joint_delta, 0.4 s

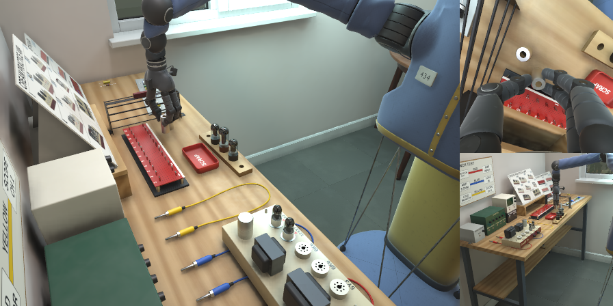R joints 119 50 -126 88 -77 18 6, 820 -492 74, 1 0 -100, -48 88 0, 16, tips 0 -19 175, 15 19 178, -15 20 177. Torso joints 585. Base. Camera 1053 537 632, -35 -75 -57, -90 43 -1

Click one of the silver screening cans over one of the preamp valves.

R519480528595514471571486t500516493i500486495m500487496
